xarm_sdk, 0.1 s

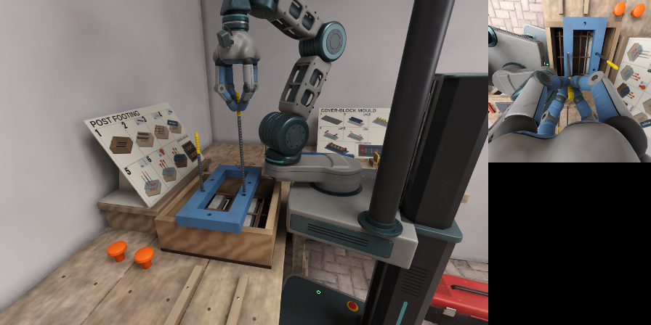R 292 182 400, 0 0 -100, 88 -48 0, 2, tips 0 -12 156, 13 0 157, 0 9 157, -8 0 157. Base. Camera 3 673 470, 46 -81 -37, -87 -48 -3
arm.set_servo_cartesian([292.3, 182.1, 399.9, -179.9, 0.2, 61.2])
arm.set_gripper_position(10)
arm.move_thumb(0.0, -11.5, 155.5)
arm.move_index(13.3, 0.0, 156.8)
arm.move_middle(0.0, 9.4, 156.8)
arm.move_ring(-8.3, 0.0, 157.2)
base.move(0.0, 0.0, 0.0)

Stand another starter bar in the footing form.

arm.set_servo_cartesian([293.1, 185.1, 397.8, -179.9, 0.1, 61.2])
arm.set_gripper_position(0)
arm.move_thumb(0.0, 18.0, 133.6)
arm.move_index(-32.7, 0.0, 111.8)
arm.move_middle(1.0, -34.6, 114.8)
arm.move_ring(37.0, 0.0, 113.1)
base.move(0.1, 0.0, 0.0)
